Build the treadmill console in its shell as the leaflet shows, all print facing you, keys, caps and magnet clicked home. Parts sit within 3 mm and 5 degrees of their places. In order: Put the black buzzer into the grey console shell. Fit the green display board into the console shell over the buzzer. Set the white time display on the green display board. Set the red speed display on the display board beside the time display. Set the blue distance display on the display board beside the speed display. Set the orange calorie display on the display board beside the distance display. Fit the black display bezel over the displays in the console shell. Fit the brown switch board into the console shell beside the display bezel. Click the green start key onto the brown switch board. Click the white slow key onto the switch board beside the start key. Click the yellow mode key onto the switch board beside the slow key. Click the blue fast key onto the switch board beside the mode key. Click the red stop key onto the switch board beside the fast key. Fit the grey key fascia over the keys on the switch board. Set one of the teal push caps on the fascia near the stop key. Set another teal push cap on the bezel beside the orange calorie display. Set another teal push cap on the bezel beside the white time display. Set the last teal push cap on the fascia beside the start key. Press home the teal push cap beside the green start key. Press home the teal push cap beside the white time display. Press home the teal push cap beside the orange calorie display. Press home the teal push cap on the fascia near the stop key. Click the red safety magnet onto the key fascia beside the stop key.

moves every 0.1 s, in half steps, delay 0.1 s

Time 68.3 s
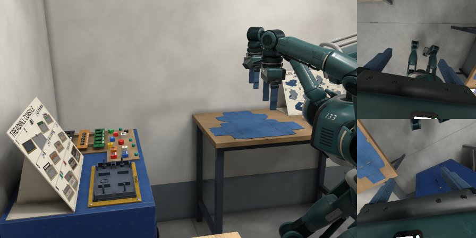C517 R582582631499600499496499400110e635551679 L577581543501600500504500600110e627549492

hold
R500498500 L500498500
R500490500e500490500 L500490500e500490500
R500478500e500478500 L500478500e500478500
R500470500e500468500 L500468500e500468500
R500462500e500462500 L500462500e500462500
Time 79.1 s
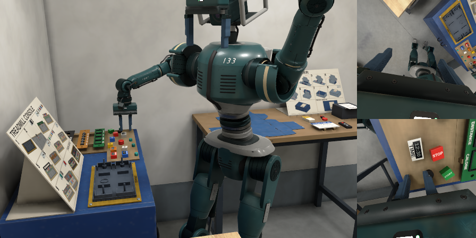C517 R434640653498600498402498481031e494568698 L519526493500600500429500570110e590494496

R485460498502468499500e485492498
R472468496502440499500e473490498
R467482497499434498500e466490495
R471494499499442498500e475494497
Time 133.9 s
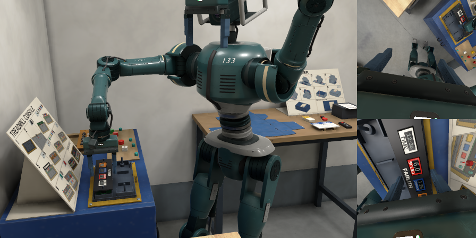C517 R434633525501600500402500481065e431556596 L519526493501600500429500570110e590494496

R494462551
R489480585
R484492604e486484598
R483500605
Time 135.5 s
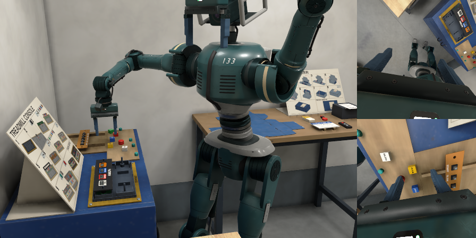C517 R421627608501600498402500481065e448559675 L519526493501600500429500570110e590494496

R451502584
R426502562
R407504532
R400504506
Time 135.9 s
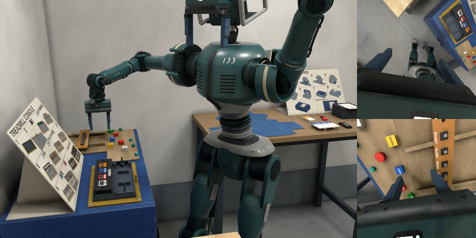C517 R408628625501600498402500482065e457562683 L519526493501600500429500570110e590494496

R415504496
R437506494
R466504495
R489502497
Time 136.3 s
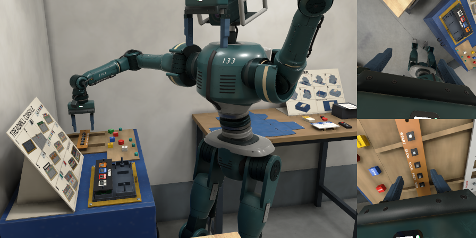C517 R391629624501600499402500481065e447558674 L519526493501600500429500570110e590494496

hold
hold
hold
hold
R500520500500500500490
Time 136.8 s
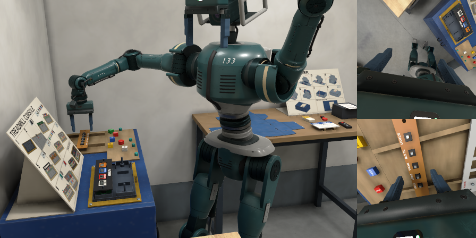C517 R391629624500600499402500481065e446558673 L519526493501600500429500570110e590494496

R500540500
R500546500
R500540500
R500524500
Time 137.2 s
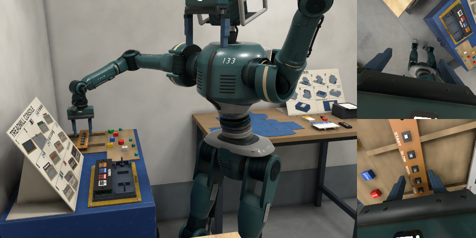C517 R391636624500600499402500482055e445558672 L519526493501600500429500570110e590494496

hold
hold
hold
R500500500500500500487
hold
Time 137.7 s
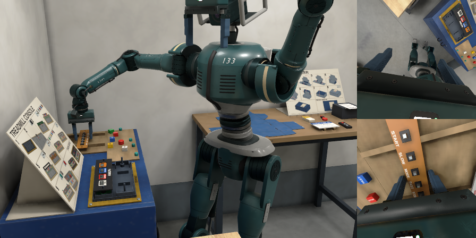C517 R391639624500600499402500482055e444558671 L519526493501600500429500570110e590494496

hold
hold
hold
hold
R500484500
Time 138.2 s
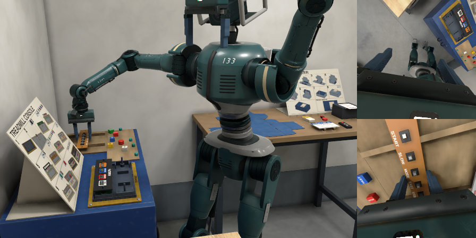C517 R391639624500600499402500482046e444558671 L519526493501600500429500570110e590494496

R502458499
R522446501
R556450503
R584464502e557522550
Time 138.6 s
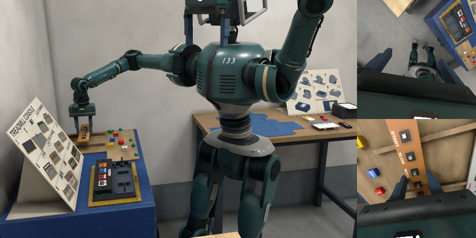C517 R395630624500600499402500481046e447558674 L519526493501600500429500570110e590494496

R600484499
R600498476
R589502447
R569500422
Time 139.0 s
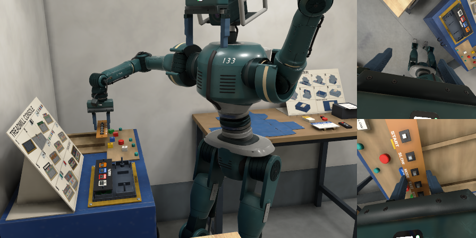C517 R416627621500600499402500481046e458562684 L519526493501600500429500570110e590494496

R549500401500500500500
R537502392
R534502392
R536500391
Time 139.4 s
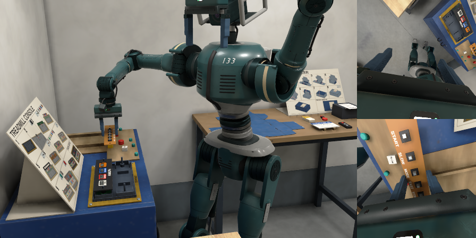C517 R427627600500600500402500482046e447558674 L519526493501600500429500570110e590494496

R534498392e437470402
R532500393497500499500
R532498393
R535500393
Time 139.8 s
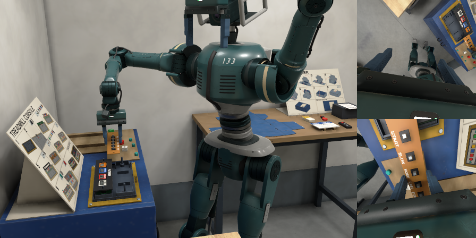C517 R434627577500600500402500482046e433553653 L519526493501600500429500570110e590494496

R535500393
R534500392
R532500393e492492385
R533500395e501494388
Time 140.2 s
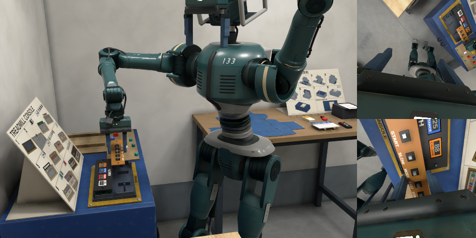C517 R442627553500600500402500482046e427551627 L519526493501600500429500570110e590494496

R533500395e511496389
R530504408e516504405
R522512430
R511514458
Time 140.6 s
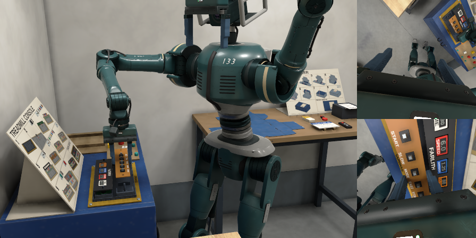C517 R449628532500600500402500482046e429550603 L519526493501600500429500570110e590495496

R504508483499500498500
R501500497
hold
hold
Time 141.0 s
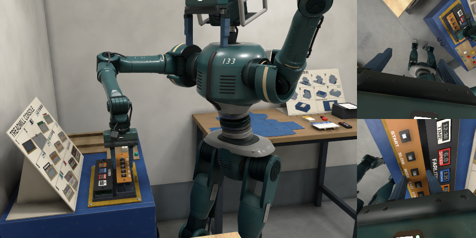C517 R451629528501600499402500482046e430552597 L519526493501600500429500570110e590494496

R500506500
R497514499
R497518499
R500518500
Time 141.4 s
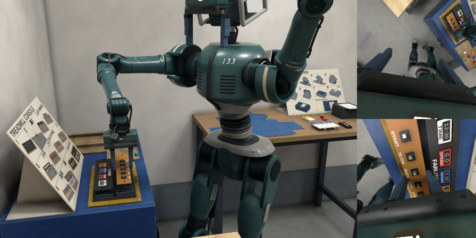C517 R450631528501600499402500482046e430553597 L519526493501600500429500570110e590494496

R501522502
R500528500
R500526500
R500518500
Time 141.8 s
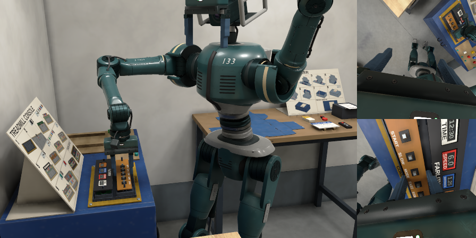C517 R450637528501600499402501482046e431555596 L519526493501600500429500570110e590494496

R500508500
hold
hold
R500502500500500500510
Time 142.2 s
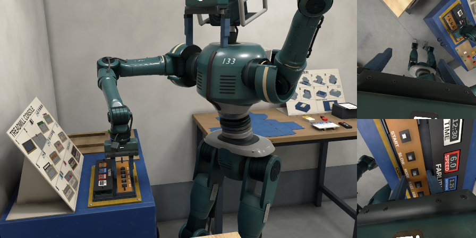C517 R450638528500600499402500482046e431556596 L519526493501600500429500570110e590494496

R500500500500500500505
R500500500
hold
R500486500
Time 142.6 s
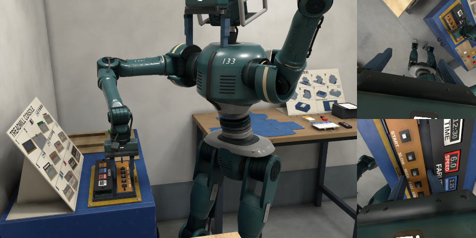C517 R450638528500600500402500482051e431557596 L519526493501600500429500570110e590494496

R500462500
R495446515500508500500
R489446542500524500500
R481462568500542500500
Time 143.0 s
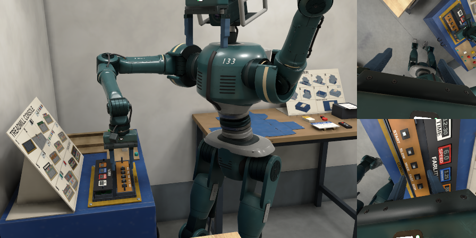C517 R450630530500600499401500487051e430553598 L519526493501600500429500570110e590494496

R477484587500554500500e485484589
R473498601500560500500e489492601
R474502603500560500500e497496605
R473502604502562499500e505502607
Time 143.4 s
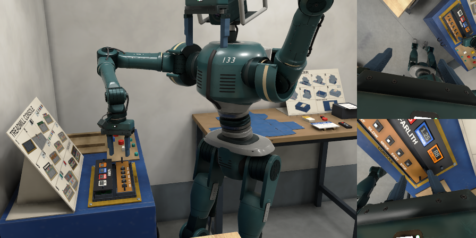C517 R444626550500600499404500528051e427549617 L519526493501600500429500570110e590494496

R473502604502562499500e514508606
R473502604502562499500
R473500601500562500500
R474502603500562500500
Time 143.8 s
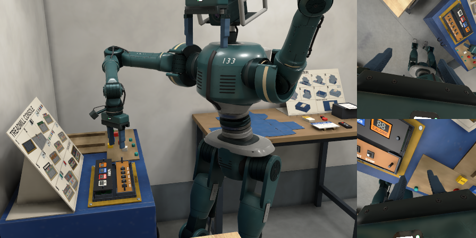C517 R438627573500600499427501569051e430551643 L519526493501600500429500570110e590494496

R473502604503562501500
R473500601502560499500
R472500602500562500500
R473502604500562500500
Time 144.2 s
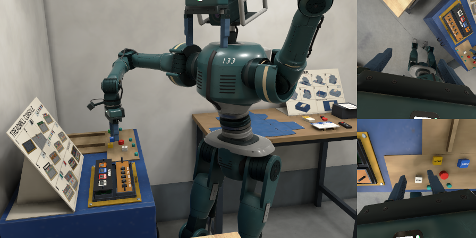C517 R432627596501600498467502595051e441556667 L519526493501600500429500570110e590494496

R474502603502560499500
R474500603503562501500e577528560
R474502606503562501500e579534552
R473502604502562499500
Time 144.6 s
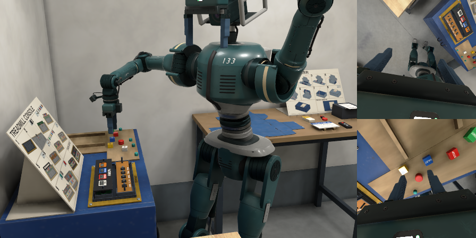C517 R426627618500600498515502599051e458562684 L519526493501600500429500570110e590494496

R474502603502560499500
R474500603500560500500
R473500601500562500500e552514519
R478508586502552499500e538516512
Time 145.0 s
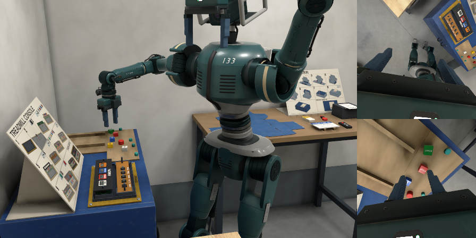C517 R419628641500600498558502581051e474567692 L519526493501600500429500570110e590494496

R485524559503534501500
R491526531501518502500
hold
hold
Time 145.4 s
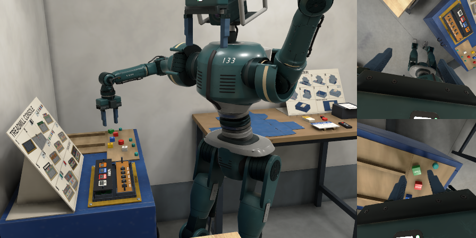C517 R416632653500600498576501565051e480569694 L519526493501600500429500570110e590494496

hold
R500500500502500499500
R500500500502500499481
R500500500500500500500
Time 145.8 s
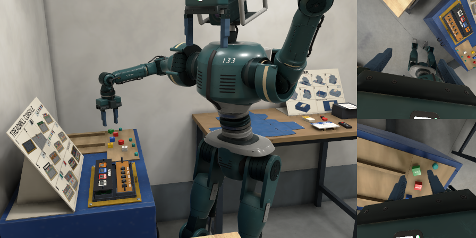C517 R416632653500600499576501565051e480569694 L519526493501600500429500570110e590494496

hold
hold
R499504498
R499520498
